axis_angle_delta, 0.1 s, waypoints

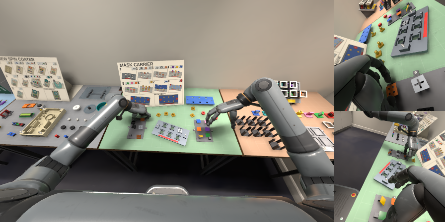R 425 -257 143, -36 5 -93, 20 98 -3, 96, tips 17 -13 122, 29 106 123, 6 107 125, -18 107 121. L 532 172 18, 1 0 -100, -33 94 -1, 15, tips 18 -25 108, 26 -68 109, 6 -44 74, -13 -40 67. Base. Camera 126 2 617, 62 2 -78, 3 -100 0

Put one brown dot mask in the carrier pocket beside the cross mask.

right position: 0.0 0.0 0.0; thumb: 0.0 0.0 0.0; ring: 0.0 0.0 0.0
left position: -0.1 0.0 -0.3; rotation: 0.86 0.50 0.04 0.8; gripper: 1.0; thumb: 0.0 -0.4 0.0; index: 0.0 0.4 0.0; middle: 0.0 0.0 0.0; ring: 0.0 0.0 0.0
base: 0.0 0.0 0.0
